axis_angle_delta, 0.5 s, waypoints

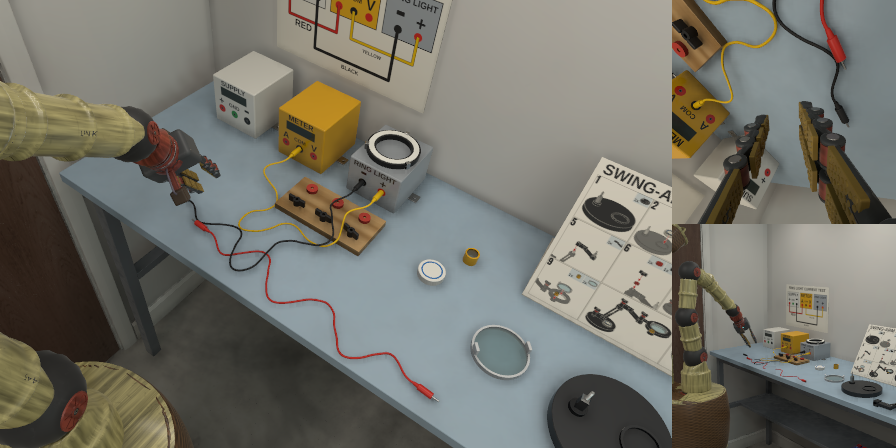R 511 121 106, 59 10 -80, -69 58 -43, 32. Base. Camera -47 -455 843, 61 29 -74, 52 -85 9

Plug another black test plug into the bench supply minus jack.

position: -3.0 5.2 -3.6; rotation: -0.38 0.17 0.91 24.2
base: 0.0 0.0 0.0
